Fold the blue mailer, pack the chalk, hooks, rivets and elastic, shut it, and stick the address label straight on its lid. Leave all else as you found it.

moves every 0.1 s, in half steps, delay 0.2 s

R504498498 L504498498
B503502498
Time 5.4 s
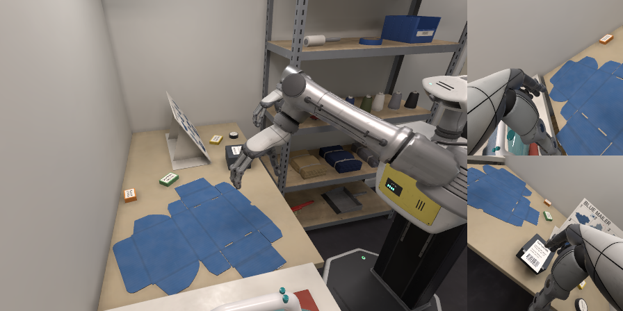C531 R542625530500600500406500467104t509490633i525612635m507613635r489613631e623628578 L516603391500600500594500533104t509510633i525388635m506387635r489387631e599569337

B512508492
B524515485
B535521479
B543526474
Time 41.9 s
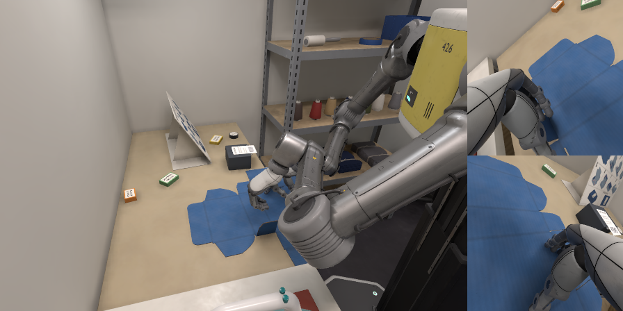C531 R548671453508600495417510555104t509490633i525613635m506612635r489613631e624607507 L526650416520598504596479519064t506532622i523453628m505452626r488452622e537589330

hold
hold
R501502502 L506498498500504500500t501495503i500497501m501496501r500497502
R485482528 L520496492501516502500t503474512i502462508m501463510r500462510
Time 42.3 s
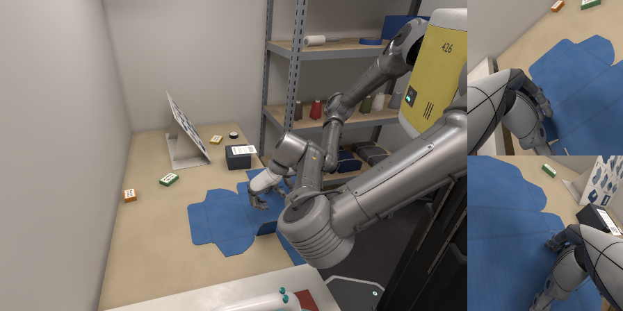C531 R548671453509599495417510555104t509490633i525613635m507612635r489613631e615601513 L526650416520598504596479519064t506532622i523453628m505452626r488452622e537589330

R466462553497502497500 L535494486500530506500t504472511
R447460561496508495500m499502500 L543492483500536506500t503476506
R434470561498514494500m499503499e462464522 L545492484502538506500t502487501e492482469
R425478554497518493500e450470510 L544492482502536506500t501491500
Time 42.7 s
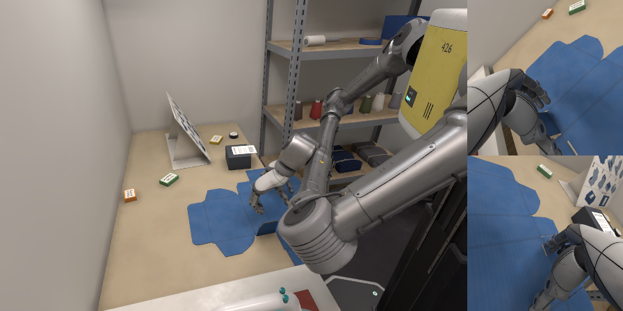C531 R543666461511599493418513555104t509490633i525613635m507609636r489613631e614597517 L531650414518598501598482503072t509506634i525419636m506418635r488418632e537588327

R418486549494522492500e446478496 L543492483502536504500t501491500
R416492548494524492500m500501500e445484488 L543494484500536504500t502490500
R416494548494524492500e443486482 L542496487500536506500t502490500
R418494547494524492500e439488477 L543498493499536507500t501495500
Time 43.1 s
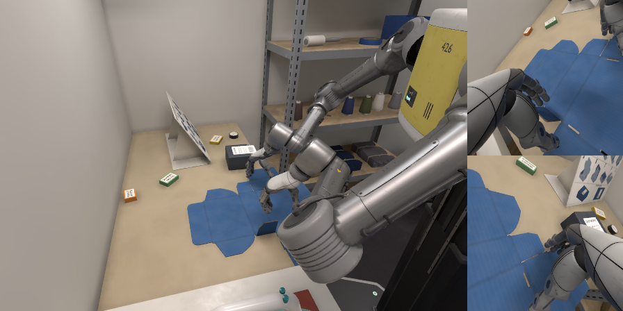C531 R526663473516598487428520566104t509490633i525613635m506612635r489613631e605590520 L540648411513599498596487475061t511493634i525415636m506415636r488415632e535585321

R425492544497522493500e442488474 L540500499497536508500
R455494527498514496500e463492483 L541506505494536507500t500497500
L541508511492536507500
L540510518493534509500
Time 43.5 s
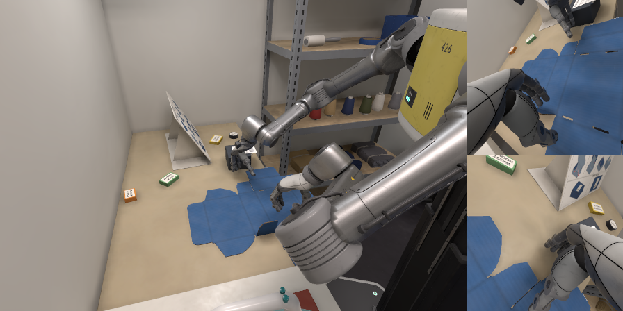C531 R509662483520596480442528576104t509490633i525613635m506613635r489613631e593587515 L548648410505600493586492450055t513486634i525415636m506415636r488415632e534583319

L540512523492534512500
L537516526490534513500e493498551
L535518527489534511500e492496555
L534520529489532511500e495498556
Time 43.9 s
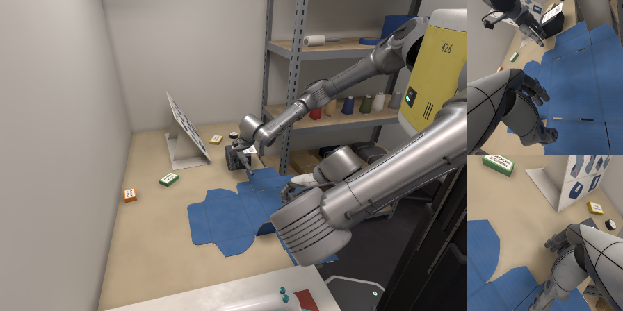C531 R508662483519596480442528577104t509490633i525613635m506613635r489613631e591587515 L557651414494599486570494429052t513483634i525415636m506415636r488415632e533583326

L536520529489532511500e498500559
L536524529490534513500e502500558
L537534526490532513500e508504555
L528556521492524507500e517516541
